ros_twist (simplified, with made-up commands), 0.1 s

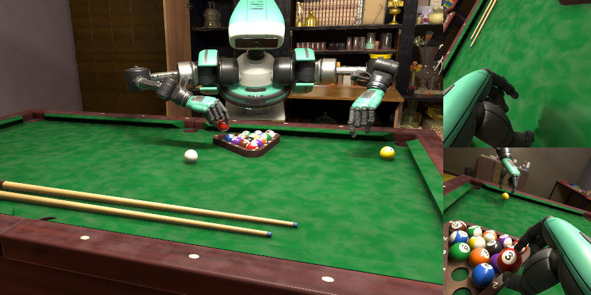R 534 -128 94, -17 50 -85, 46 80 38, 22, tips 15 21 124, 15 71 125, 6 45 63, -10 42 56, -22 42 51. L 629 324 84, 4 5 -100, -64 77 1, 36, tips 15 -11 124, 15 -82 126, 6 -44 74, -10 -40 66, -21 -40 59. Base. Camera 1824 -43 396, -95 -6 -29, -6 100 -2

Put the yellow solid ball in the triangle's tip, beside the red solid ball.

right_twist: {linear: {x: -0.153, y: 0.082, z: -0.008}, angular: {x: -0.01, y: 0.02, z: 0.58}}
right_gripper: {position: 0.007}
right_thumb: {thumb_x: 0.000, thumb_y: 0.000, thumb_z: 0.000}
right_index: {index_x: 0.000, index_y: 0.000, index_z: 0.000}
right_middle: {middle_x: 0.000, middle_y: 0.000, middle_z: 0.000}
right_ring: {ring_x: 0.000, ring_y: 0.000, ring_z: 0.000}
right_little: {little_x: 0.000, little_y: 0.000, little_z: 0.000}
left_twist: {linear: {x: 0.065, y: 0.177, z: -0.020}, angular: {x: -0.12, y: 0.08, z: 0.62}}
left_gripper: {position: 0.036}
left_thumb: {thumb_x: 0.000, thumb_y: 0.000, thumb_z: 0.000}
left_index: {index_x: 0.000, index_y: 0.000, index_z: 0.000}
left_middle: {middle_x: 0.000, middle_y: 0.000, middle_z: 0.000}
left_ring: {ring_x: 0.000, ring_y: 0.000, ring_z: 0.000}
left_little: {little_x: 0.000, little_y: 0.000, little_z: 0.000}
cmd_vel: {linear: {x: 0.000, y: 0.000}, angular: {z: 0.00}}
